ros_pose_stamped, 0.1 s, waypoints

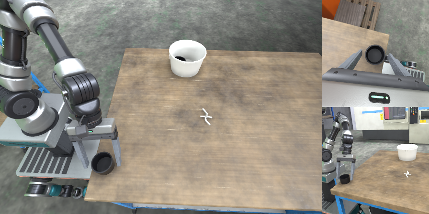R 385 -198 1103, 5 -44 -89, -99 -10 0, 101. Camera 588 -346 1657, -2 57 -82, 100 4 0
pose: {position: {x: 0.3845, y: -0.1981, z: 1.1034}, orientation: {x: 0.722, y: -0.653, z: 0.171, w: 0.153}}
gripper: {position: 0.1005}

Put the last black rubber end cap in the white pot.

pose: {position: {x: 0.3848, y: -0.1981, z: 1.1045}, orientation: {x: 0.722, y: -0.653, z: 0.171, w: 0.153}}
gripper: {position: 0.0605}
